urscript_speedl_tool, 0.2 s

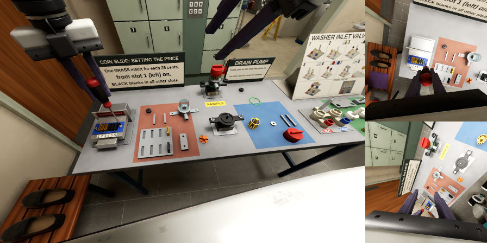R 77 101 309, -42 80 42, 33 57 -75, 54. L -246 233 292, 0 100 0, 88 0 47, 29. Base. Head -13 52. Camera 451, 0 78 62, 100 0 0

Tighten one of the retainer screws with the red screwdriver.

speedl(in_tool([0.000, 0.000, 0.000, 0.00, 0.00, 0.00]), a=5) # right
rq_move(148) # right
speedl(in_tool([0.004, -0.002, 0.003, 0.00, 0.00, -2.21]), a=5) # left
rq_move(255) # left
set_base([0.000, 0.000, 0.00])
set_head([0.00, 0.00])
